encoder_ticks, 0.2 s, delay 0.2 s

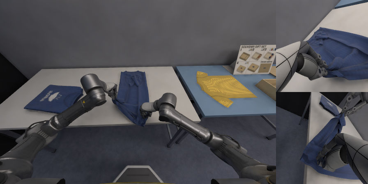R joints 23 33 -45 129 42 -77 2, 471 -50 49, 0 0 -100, 40 92 1, 0, tips 18 48 133, 26 57 136, 6 49 132, -11 55 131. L joints 30 40 -36 132 31 -93 44, 560 163 152, 0 0 -100, -95 31 0, 0, tips 17 -41 135, 26 -54 136, 8 -51 135, -11 -51 131. Torso joints 746. Base. Head 0 46. Camera 135 1 646, 69 0 -72, 0 -100 0
2310,2420,1539,3516,2525,1177,2074,0,18,48,133,26,57,136,6,49,132,-11,55,131,2391,2504,1641,3550,2397,995,2553,0,17,-41,135,26,-54,136,8,-51,135,-11,-51,131,746,0,0,2048,2049,2572

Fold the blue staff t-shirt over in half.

2300,2437,1550,3513,2578,1229,2009,44,13,19,134,26,82,136,6,79,135,-11,77,132,2391,2504,1642,3550,2397,994,2553,0,23,-83,113,19,-30,123,6,-40,128,-11,-52,131,746,0,0,2048,2050,2572
